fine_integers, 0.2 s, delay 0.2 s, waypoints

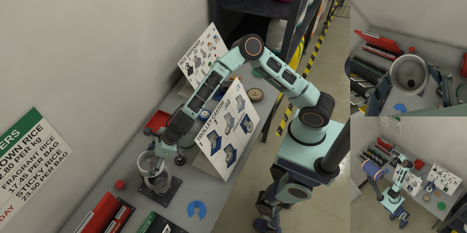R 527 457 1118, 46 35 -82, 60 -80 -1, 99. Base. Camera 62 763 2046, 42 -46 -78, -84 -53 -13
52673,45717,111841,-26787,-8803,-8405,9855,0,0,0

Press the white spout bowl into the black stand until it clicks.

51620,45877,106781,-26730,-8928,-8287,8991,-40,19,-2
